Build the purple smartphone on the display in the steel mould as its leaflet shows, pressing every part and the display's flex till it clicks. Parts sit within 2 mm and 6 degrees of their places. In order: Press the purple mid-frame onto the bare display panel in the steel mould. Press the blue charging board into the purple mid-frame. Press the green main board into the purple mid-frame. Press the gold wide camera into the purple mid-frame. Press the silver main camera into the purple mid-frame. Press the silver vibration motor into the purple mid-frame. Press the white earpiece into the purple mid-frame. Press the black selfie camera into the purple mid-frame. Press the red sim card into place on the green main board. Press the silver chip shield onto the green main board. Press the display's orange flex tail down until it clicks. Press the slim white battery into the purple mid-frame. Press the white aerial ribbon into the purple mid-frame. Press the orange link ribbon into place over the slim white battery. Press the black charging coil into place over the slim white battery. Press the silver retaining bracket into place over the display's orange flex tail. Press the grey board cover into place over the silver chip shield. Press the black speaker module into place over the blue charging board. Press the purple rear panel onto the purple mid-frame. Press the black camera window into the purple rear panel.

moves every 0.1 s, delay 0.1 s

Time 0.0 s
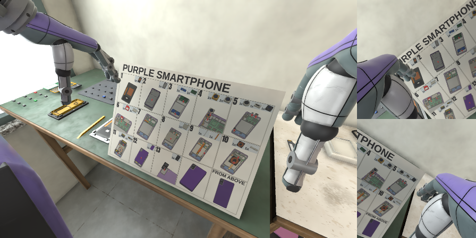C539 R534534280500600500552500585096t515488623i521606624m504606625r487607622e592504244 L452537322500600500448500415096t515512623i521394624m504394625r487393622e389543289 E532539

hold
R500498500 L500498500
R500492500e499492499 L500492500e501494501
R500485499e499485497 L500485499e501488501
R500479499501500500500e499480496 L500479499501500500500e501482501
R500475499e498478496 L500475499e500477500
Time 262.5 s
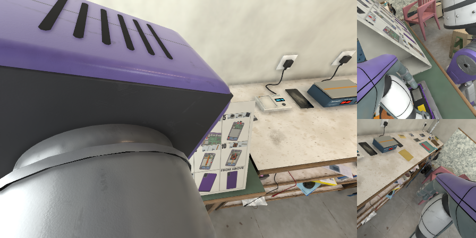C549 R577529255500600500594500534096t515488623i521606624m504606625r487607622e592502185 L433619283504596473401500488033t515486625i515421626m506455567r490459559e450541344 E570550

Lt500500499i500499500m500501505r500501505
Lt500502500i500497500m500500506r500501506
Lt500502500m500500506r500501505
Lt500503500i500496500r500500503
hold
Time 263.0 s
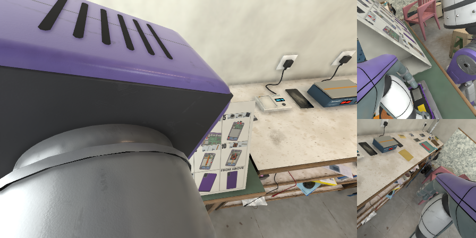C549 R577529255500600500594500534096t515488623i521606624m504606625r487607622e592502185 L433620283503596473401500488033t515486624i515421625m506456573r490460565e450541344 E570550

Lt500504500i500495500
Li500494500
hold
Lt500505500i500493500
hold
Li499492500
Lt499506501
Li499491500
Lt499507501
Lt500508500i500490500
hold
Li500489500
Lt500509500
Lt500510499
L500500500i500488499
Lt500511499
L501499500i499488499
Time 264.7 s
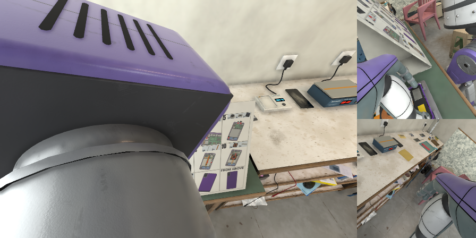C550 R576538255500600500594500534096t515488623i521606624m504606625r487607622e591511186 L432628284504596473401500487034t515487624i515420625m506456574r490460566e448549344 E570550

L501498500t499511500i499488500
L499498500i500501500
Lt500497500i501508500
Lt500493500i500509500
Lt500492500
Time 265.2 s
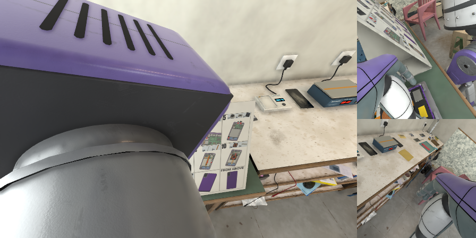C549 R577529255500600500594500534096t515488623i521606624m504606625r487607622e593502185 L433619283504596473401500488045t515495624i515414625m506456574r490460566e450540344 E570550

Lt500495500
L501496502t500503500i500495500
L502487505
L505483515
L512487533
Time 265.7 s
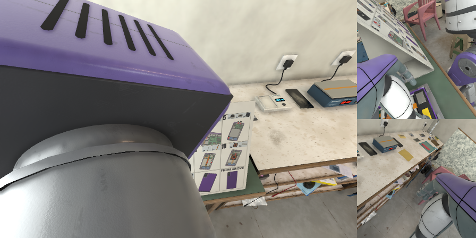C550 R576538255500600500594500534096t515488623i521606624m504606625r487607622e592511186 L433624285503596473401500488043t515493624i515413625m506456574r490460566e449546345 E570550

L517493545
L520497547
L522499548499499500500
L523500547
L525500547
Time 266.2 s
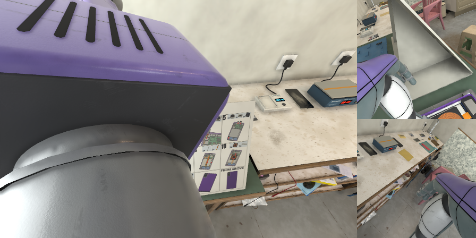C549 R577529255500600500594500534096t515488623i521606624m504606625r487607622e592502185 L444612309503596472401500487044t515494624i515412625m506456574r490460566e459516349 E570550

L526500545e514479500
L526500544e513483500
L526500544500500499500
L527500544
L527500545500500500500
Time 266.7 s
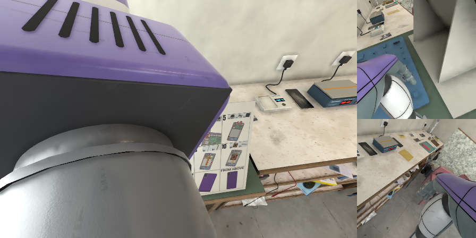C550 R573533254500600500594500534096t515488623i521606624m504606625r487607622e588506185 L455616334504596471401500488044t515494624i515412625m506456574r490460566e461508348 E570550

L526500544
L527499545500499500500
L527499545
L526500543
L526501543500500499500
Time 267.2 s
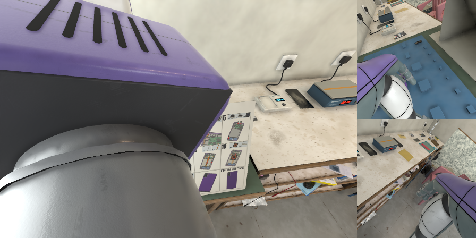C550 R573533254500600500594500534096t515488623i521606624m504606625r487607622e588506185 L470616359503595470401499487044t515494624i515412625m506456574r490460566e464506349 E570550

L527501544
L526502544
L525506542500499500500
L521511534
L511514519
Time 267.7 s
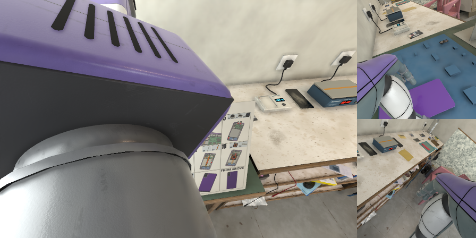C550 R573533254500600500594500534096t515488623i521606624m504606625r487607622e588506185 L484618382504595469401500487044t515494624i515412625m506456574r490460566e464516351 E570550

L503512507
hold
L500502499
hold
hold
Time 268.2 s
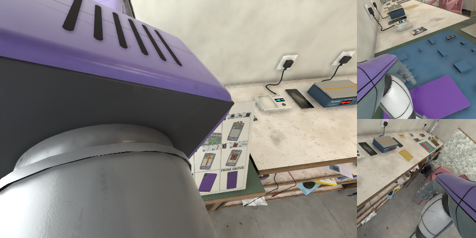C550 R573533254500600500594500534096t515488623i521606624m504606625r487607622e588506185 L486622385504595470401500487044t515494624i515412625m506456574r490460566e462523351 E570550

L500502500
L501504500
L501506500
L500505500
L499504500
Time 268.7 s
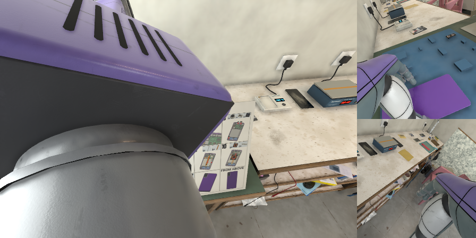C550 R573533254500600500594500534096t515488623i521606624m504606625r487607622e588506185 L486624385504595470401500487044t515494624i515412625m506456574r490460566e461525351 E570550

L500503500
hold
hold
Lt500496500i500504500
Lt500495500i500506500m500500499
Lt500497500i500503500m500500501
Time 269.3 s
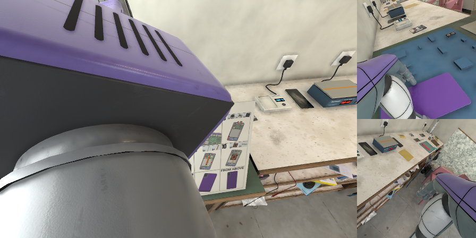C550 R573533254500600500594500534096t515488623i521606624m504606625r487607622e588506185 L486625385504595470401500487042t515492624i515414625m506456574r490460566e461526351 E570550

Lt500496500i500504500m500500499
Lt500498500m500500501
Lt500498500i500504500m500500499
Lt501495500i501507500m500500497r500500498
Lr500500497
Lm500500497
Lm500500497r500500497
Lm500500497r500500497
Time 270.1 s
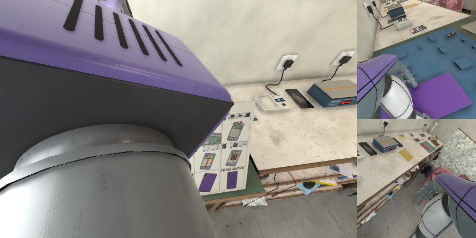C550 R573533254500600500594500534096t515488623i521606624m504606625r487607622e588506185 L486625385504595470401500487037t515490624i515419625m506456571r490459563e461526351 E570550

Lm500500497
hold
Lm500500498r500499498
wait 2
L500499500
L500498500
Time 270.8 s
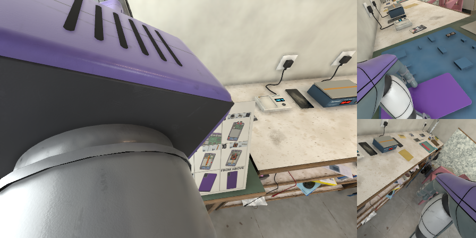C550 R573533254500600500594500534096t515488623i521606624m504606625r487607622e588506185 L486625385504595470401500487037t515490624i515419625m506456566r490458559e461526351 E570550

L500495500
L500492500
L500489500
L500488500
L500492499
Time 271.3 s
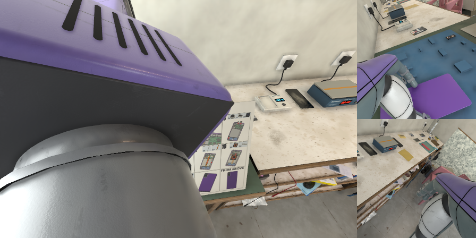C550 R573533254500600500594500534096t515488623i521606624m504606625r487607622e588506185 L486621385504595470401500487037t515490624i515419625m506456566r490458559e462523351 E570550

hold
L500500500
hold
L499499499
L496495496
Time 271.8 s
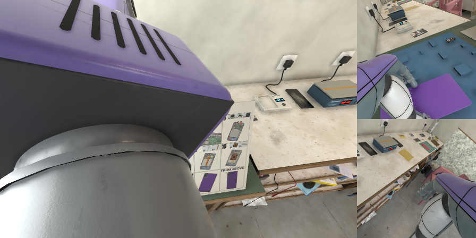C550 R573533254500600500594500534096t515488623i521606624m504606625r487607622e588506185 L486619385504595470401500487037t515490624i515419625m506456566r490458559e463521351 E570550

L492492491
L485492483
L477495476
L474498473
L474500472
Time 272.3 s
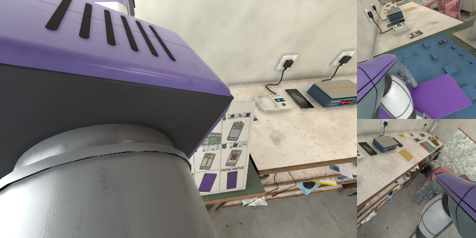C550 R573533254500600500594500534096t515488623i521606624m504606625r487607622e588506185 L479616378504595470401500486037t515490624i515419625m506456566r490458559e464514351 E570550

L473500471
L473500471
L474500472
L473500472
L473500472
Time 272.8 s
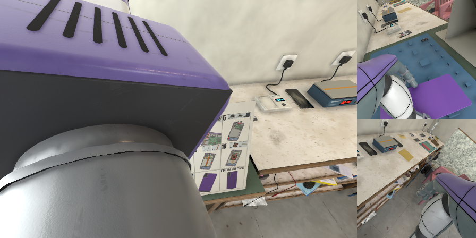C550 R573533254500600500594500534096t515488623i521606624m504606625r487607622e588506185 L464616362505595470401500486037t515490624i515419625m506456566r490458559e463510349 E570550

L474500471
L475500470
L476501470
L478501470
L479500468
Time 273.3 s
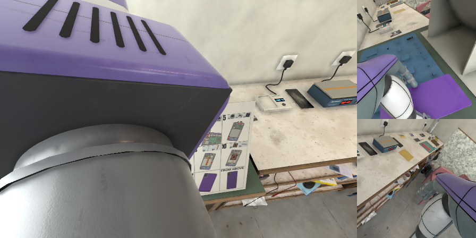C550 R573533254500600500594500534096t515488623i521606624m504606625r487607622e588506185 L450616346505595470401500486037t515490624i515419625m506456566r490458559e460511349 E570550

L481500467
L482500466
L483500466
L484500465
L484500465
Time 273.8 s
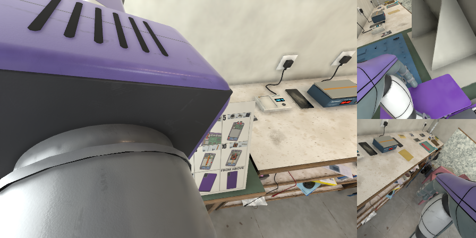C550 R573533254500600500594500534096t515488623i521606624m504606625r487607622e588506185 L440616328505595470401500486037t515490624i515419625m506456566r490458559e457516349 E570550

L484500465
L483501464499501500500
L484503465
L486507468
L487510471
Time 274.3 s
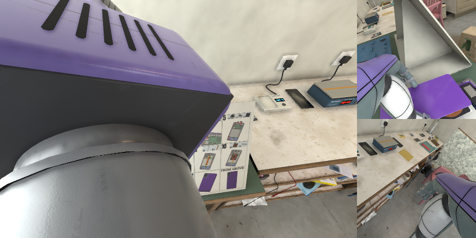C550 R573533254500600500594500534096t515488623i521606624m504606625r487607622e588506185 L431616309504595470401500487037t515490624i515419625m506456566r490458559e453526349 E570550

L492511483
L497511494
L500507499
hold
hold
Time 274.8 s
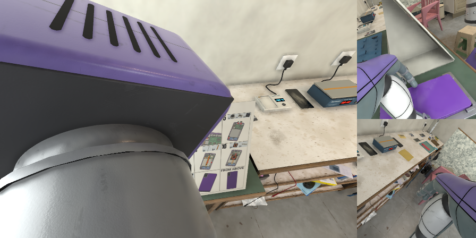C550 R573533254500600500594500534096t515488623i521606624m504606625r487607622e588506185 L427622300504595469401500487037t515490624i515419625m506456566r490458559e449535347 E570550

hold
L500502501498500500500
L500503501497500500500
L500503501497500500500
hold
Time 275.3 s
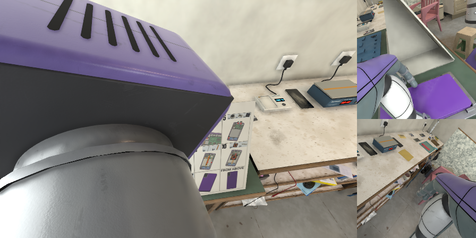C550 R573533254500600500594500534096t515488623i521606624m504606625r487607622e588506185 L427622301504594467401500487037t515490624i515419625m506456566r490458559e449535347 E570550

L500502500
L500502500i500505500
L500502500t500496500i500503500m500500502r500500502
Lt499500500i500499500m500500505r500501505
Lt499502500i499496500m500500506r500501506
Lt499503500i499495500m500500506r500501505
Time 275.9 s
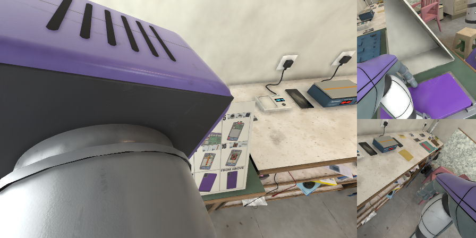C550 R573533254500600500594500534096t515488623i521606624m504606625r487607622e588506185 L427623301504594466401500487037t516490624i515419625m506456568r490459561e449535347 E570550

Li499495500
Li500494500
Lt499503500r500500501
hold
Lt499503500i500501500
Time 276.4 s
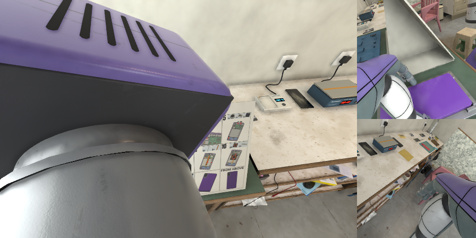C550 R573533254500600500594500534096t515488623i521606624m504606625r487607622e588506185 L427623301504594466401500487042t515491624i515413625m506456574r490460566e449535347 E570550

Li500502500
L499500500
L499499500
L500498500
L500498500t500501500i500501500
L500498500t500494500i500506500m500500498r500500498
Lt500498500i500501500m500500501r500500499
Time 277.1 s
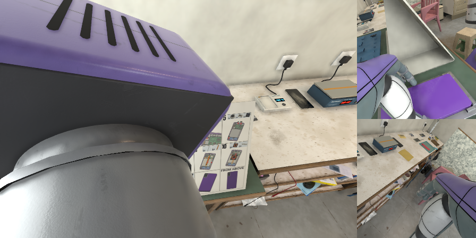C550 R573533254500600500594500534096t515488623i521606624m504606625r487607622e588506185 L427622301504594466401500487043t515494624i515414625m506456574r490460566e449535347 E570550

Li500499500m500500501r500500501
Lm500500501r500500501
L501499500t500498500i500503500
L504491503t500492500i500510500
L509483509t500489500i500512500
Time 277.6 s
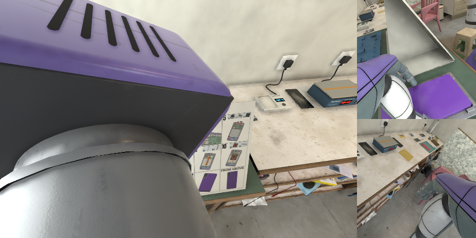C550 R573533254500600500594500534096t515488623i521606624m504606625r487607622e588506185 L427622301504594466401500487040t515491624i515415625m506456574r490460566e449535347 E570550

L520485521501500500500t500489500i500512500
L532491533t500490500i500512500
L538496537501500500500t500491500i500512500
L540498539t501490500i501512500
L540499536501499500500t500489500i500506500
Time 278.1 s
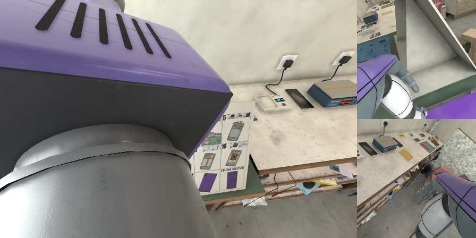C550 R573533254500600500594500534096t515488623i521606624m504606625r487607622e588506185 L440616314504594467401499487016t515476625i515434626m506457574r490460566e457517349 E570550

L542500535t500498499i500503499
L546500530501500499500t500497499i501505499m500500498r500500498
L549499524502500499500t500497500i500501500m499500500r499500500
L551499519t500497500i500502500m500500499r500500499
L551500514501500500500t500497499i500502499m500500498r500500499
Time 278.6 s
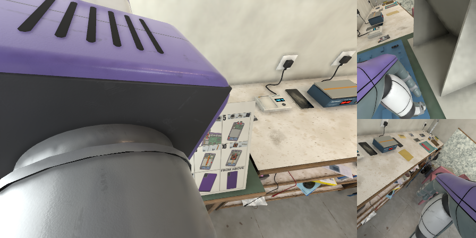C550 R573533254500600500594500534096t515488623i521606624m504606625r487607622e588506185 L465616331504595469401500487003t515468624i516443625m506456573r490460565e463504348 E570550

L553500512502500500500t500498500i500499500m500500501r500500501
L552499511t500497499i500502499m500500501r501500500e509492498
L553499512t500498500m500500499r500500499e510496500
L552500511501500500500t500500501i500498501m500500501r500500501
L553499511502500500500t500499500i500500501m500500499r499500500
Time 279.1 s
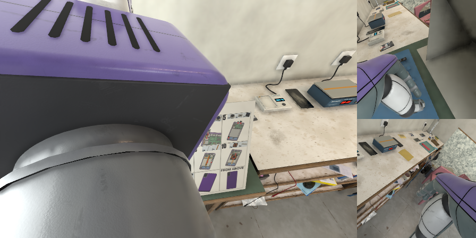C549 R577529255500600500594500534096t515488623i521606624m504606625r487607622e593502185 L498612338503596471401499487000t515464623i516444624m506456573r490460565e472495347 E570550

L554499512i500501500m500500499r500500499
L553500512502499499500t500501500i500499500m500500501r500500501
L553501512
L552504511
L546508510502500500500e519519508
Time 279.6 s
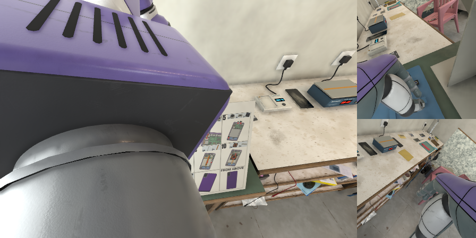C549 R577529255500600500594500534096t515488623i521606624m504606625r487607622e592502185 L527613344503596473401500487000t515464624i516443625m506456574r490460566e476499349 E570550

L530512507e513519507
L512513504e502517505
L502508502e496513503
hold
hold
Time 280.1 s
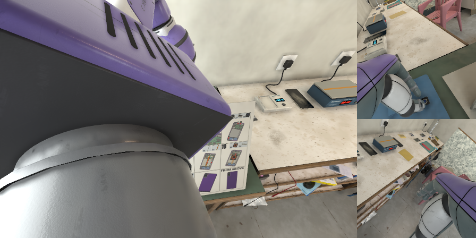C550 R573533255500600500594500534096t515488623i521606624m504606625r487607622e588506185 L536622347503597474401499487001t515465624i516442625m506456575r490460566e478511352 E570550

L500501500
hold
hold
L500502500
L500504500
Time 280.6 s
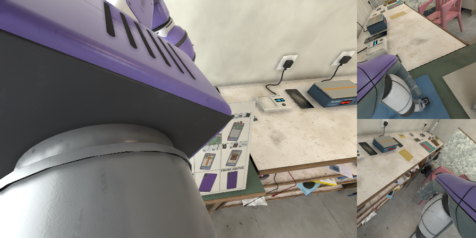C550 R573533255500600500594500534096t515488623i521606624m504606625r487607622e588506185 L537622347503597475401500487001t515465624i516442625m506456575r490460566e477511352 E570550

L500506500
L500506500
L499504500
L500502499
hold
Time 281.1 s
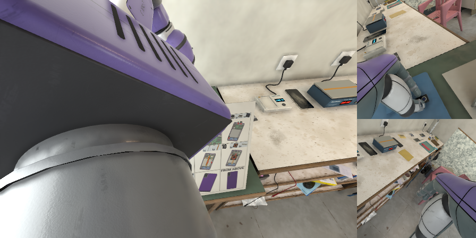C550 R573533255500600500594500534096t515488623i521606624m504606625r487607622e588506185 L537625348503597475401500487001t515465624i516442625m506456575r490460566e477514352 E570550

hold
Lt500498500i500502500
Lt500496500i500504500
Li500504500
Lt500496500i500505500
Lt500496500i501505500
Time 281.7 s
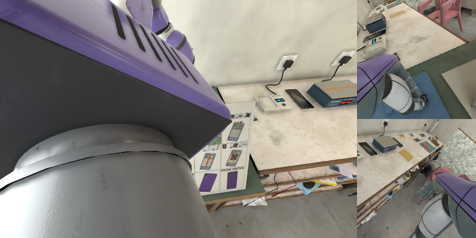C550 R573533255500600500594500534096t515488623i521606624m504606625r487607622e588506185 L537625347503597475401500487000t515462624i516445625m506456575r490460566e476514352 E570550

Lt500496500
Lt500498499
Lt501495498i501506498m500500498r500500498
Lm500500497r500500497
Lt500495499m500500497
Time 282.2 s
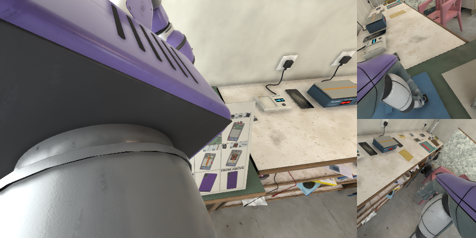C550 R573533255500600500594500534096t515488623i521606624m504606625r487607622e588506185 L537625347503597475401500487000t515460624i517448626m506456574r490460566e476514352 E570550

Lm500500497r500500497
Lr500499498
Lm500500498r500499498
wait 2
L500500500
L500498500
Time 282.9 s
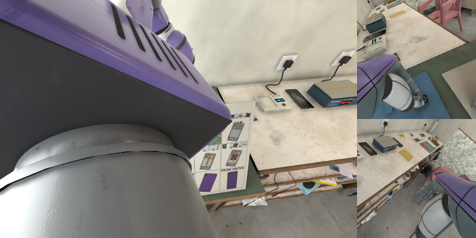C550 R573533255500600500594500534096t515488623i521606624m504606625r487607622e588506185 L537625347503597475401500487000t515460625i517448626m506456569r490459561e476514352 E570550

L500495500
L500492500
L500489500
L500488500
L500492500
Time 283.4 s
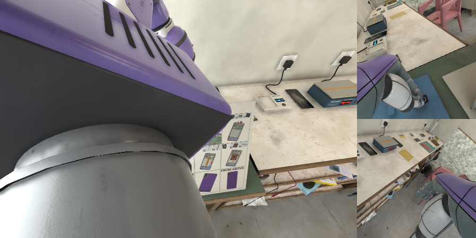C550 R573533255500600500594500534096t515488623i521606624m504606625r487607622e588506185 L537621347503597475401500487000t515460625i517448626m506456569r490459561e477511352 E570550

hold
hold
L494496499
L486491498
L475492495
